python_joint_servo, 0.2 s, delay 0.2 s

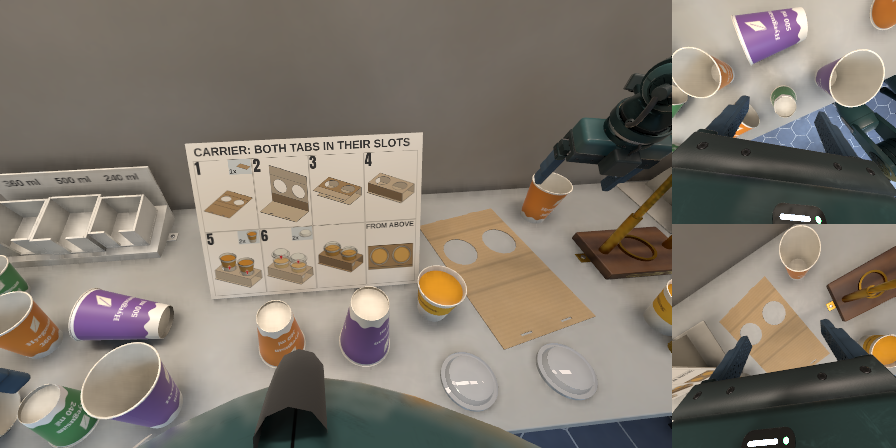R joints 71 75 -65 97 -107 82 37, 498 -459 223, 33 -11 -94, -29 -96 1, 97. L joints 64 105 -71 134 -87 70 -9, 293 377 186, 14 -13 -98, -62 -78 1, 92. Torso joints 388. Base. Head -6 46. Camera 109 -8 557, 69 -7 -72, -10 -100 0
right.servo_j([1.244, 1.309, -1.132, 1.696, -1.860, 1.429, 0.654])
right.gripper.move(0.097)
left.servo_j([1.118, 1.837, -1.238, 2.338, -1.520, 1.227, -0.163])
left.gripper.move(0.092)
torso.move(0.388)
base.move(0.000, 0.000, 0.000)
head.move(-0.099, 0.800)

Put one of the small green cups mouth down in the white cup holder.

right.servo_j([1.229, 1.155, -1.204, 1.350, -1.988, 1.219, 0.649])
right.gripper.move(0.102)
left.servo_j([1.087, 1.872, -1.425, 2.294, -1.555, 1.063, -0.566])
left.gripper.move(0.087)
torso.move(0.387)
